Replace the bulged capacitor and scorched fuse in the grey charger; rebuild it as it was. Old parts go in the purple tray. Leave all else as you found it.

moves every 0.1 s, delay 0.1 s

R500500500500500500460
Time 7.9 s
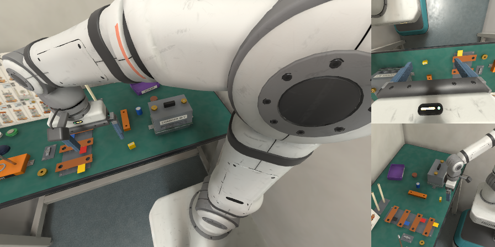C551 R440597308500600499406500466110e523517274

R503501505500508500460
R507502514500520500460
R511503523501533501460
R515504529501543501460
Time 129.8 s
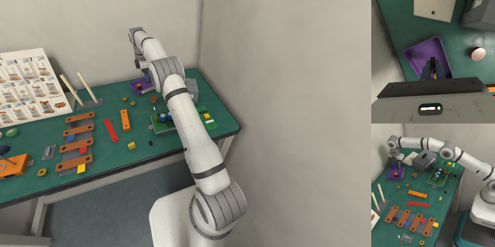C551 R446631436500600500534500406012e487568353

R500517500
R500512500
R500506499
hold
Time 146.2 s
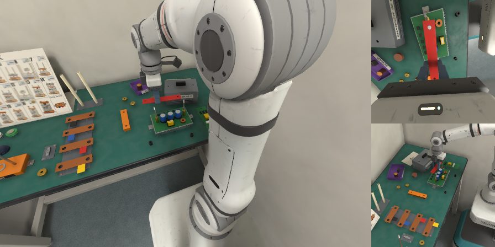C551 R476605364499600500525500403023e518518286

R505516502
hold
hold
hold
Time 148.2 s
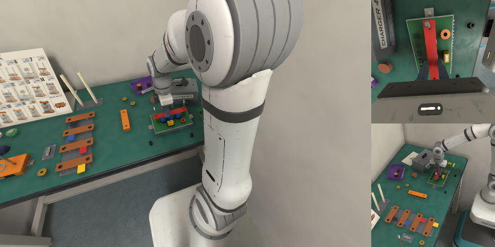C551 R480627365500600500533500406023e515519294

hold
R500503500500500500514
R500502500
R500500500
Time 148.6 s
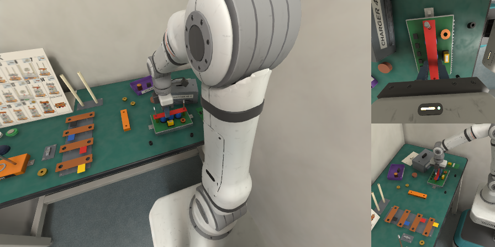C551 R480627365500600500533500406023e515520294

R500495501
R500484501
R500476504501501500491
R503476519501502500500
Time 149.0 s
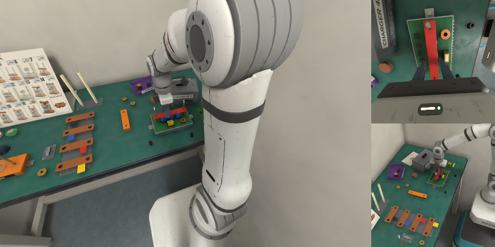C551 R480625365500600500534500406037e515519293

R506481537500503500500
R507489549499504500500
R507492551500505500500
R507494551500505500500
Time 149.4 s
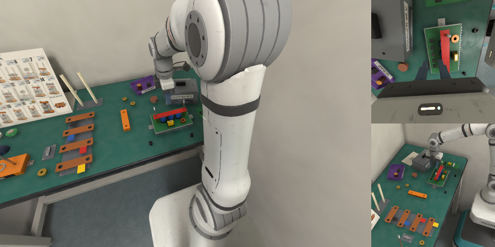C551 R482616378500600500529500404028e514521299

R508495552500505500500
R508496552501505500500
R507495552501505500500
R507496551500505500500
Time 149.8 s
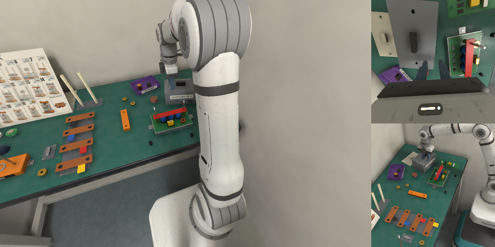C551 R485614401500600500522500402028e512527316

R507499551500505500500
R507502551501505500500
R507505551501505500500
R507511550501504500500
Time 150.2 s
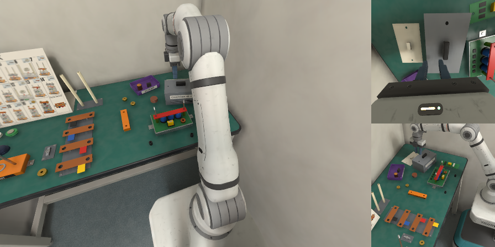C551 R488613423500600500515500401028e510539334

R507519546501504500500
R505532534500503500500
R503541522500502500500
R501539512
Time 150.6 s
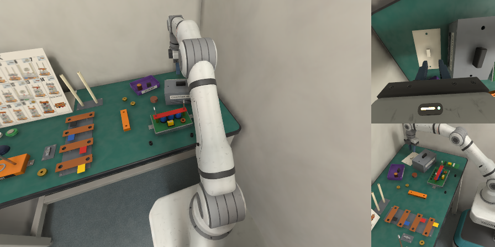C551 R491621442500600499509499400028e509556351

R501529505
R500515501
R500504500
hold
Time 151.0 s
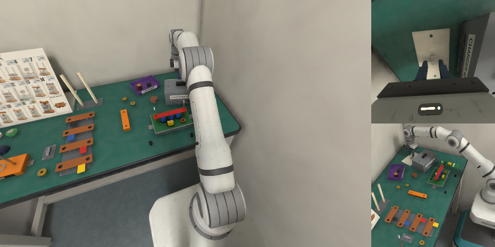C551 R491634445500600499508499400028e509561355

hold
R500506499
R500512499
R500515500
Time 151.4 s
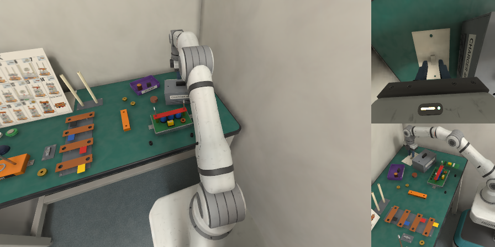C551 R491635445500600500508500400028e509561355

R500513500
R500508499
hold
R500500500
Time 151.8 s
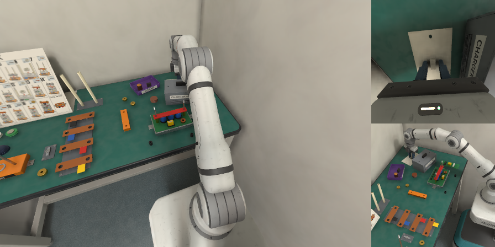C551 R491641445500600500508500400028e509562356

R500500500501500500472
hold
hold
hold
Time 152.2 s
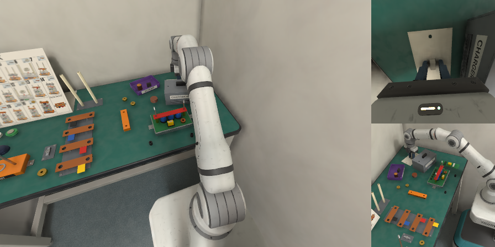C551 R491641445500600500508501400027e509562356

hold
hold
hold
hold
R500491500
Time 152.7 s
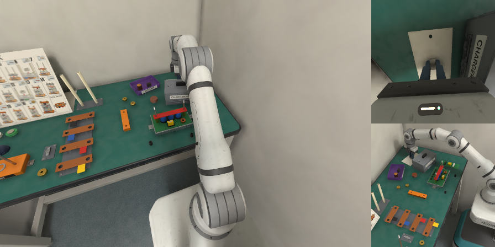C551 R491641445500600501508501400013e509561356

R500480500
R499465498
R496455495
R491452487500499500500
